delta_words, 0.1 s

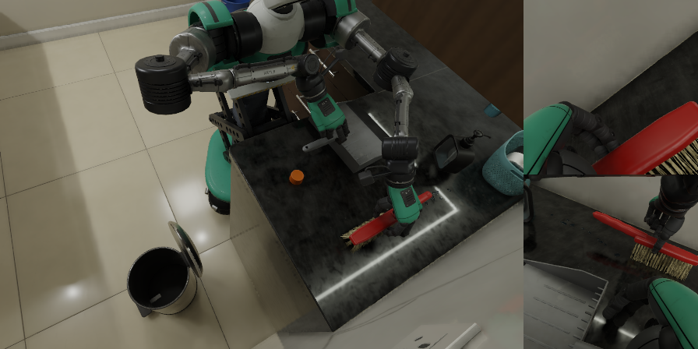R 275 606 520, 31 93 20, 53 0 -85, 54, tips 15 12 124, 24 81 126, 6 81 125, -10 40 66, -22 39 59. L 391 648 250, 0 100 0, -49 0 87, 30, tips 15 -23 124, 23 -68 125, 6 -69 125, -10 -40 62, -21 -39 56. Camera 1573, 9 86 50, 99 -11 0

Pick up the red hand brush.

R right 0 open 1t500500500i500500500m500500500r500500500l500500500 L right 0 tipaway 0 close 15t502471491i499515496m500515495r500500497l501499499
